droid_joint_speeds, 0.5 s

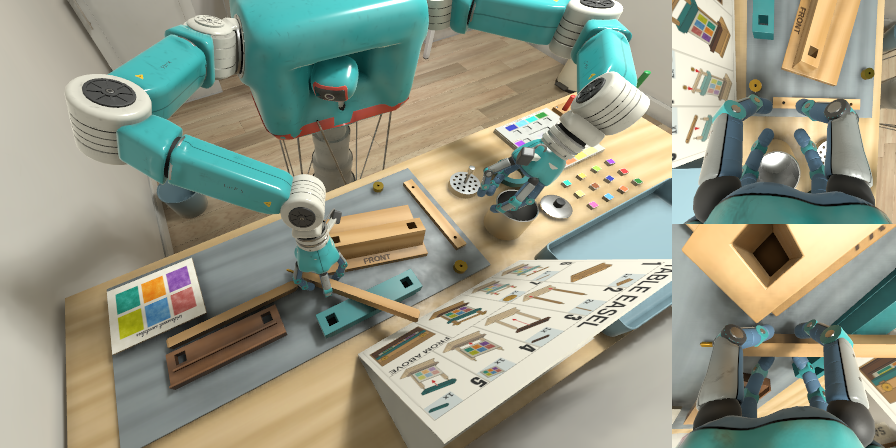R joints 96 56 -101 102 85 -59 70, 515 -214 43, 23 1 -97, 97 -4 23, 33, tips 0 -24 123, 25 0 123, 0 23 124, -25 0 123. L joints 85 53 -68 82 -64 74 -84, 532 138 163, -4 -51 -86, -60 -68 43, 39, tips 0 26 123, 26 0 123, 0 -26 123, -26 0 123. Torso joints 372. Base. Camera 772 -273 646, -52 19 -83, 37 93 -2

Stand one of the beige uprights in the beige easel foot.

[0.00, 0.00, 0.00, 0.00, 0.00, 0.00, 0.00, 0.78, 0.000, 0.001, 0.001, -0.003, 0.000, -0.001, 0.000, -0.001, -0.001, 0.012, 0.000, 0.000, 0.00, 0.00, 0.00, 0.00, 0.00, 0.00, 0.00, 0.69, 0.000, 0.000, 0.000, 0.000, 0.000, 0.000, 0.000, 0.000, 0.000, 0.000, 0.000, 0.000, 0.000, 0.000, 0.000, 0.000]
